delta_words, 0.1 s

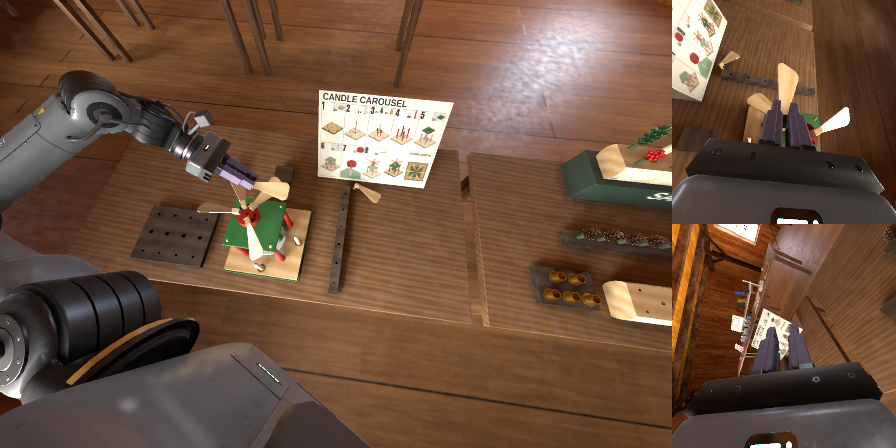R 613 391 4, -9 31 95, 52 82 -22, 17. L -209 470 297, 75 61 -24, -20 -14 -97, 11. Base. Head 35 69. Camera 773, 0 93 36, 100 0 0

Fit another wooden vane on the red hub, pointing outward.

R right 0 L left 20 up 10 near 48 tipaway 3 ccw 1 tipright 2 close 11 B500500500 E500500
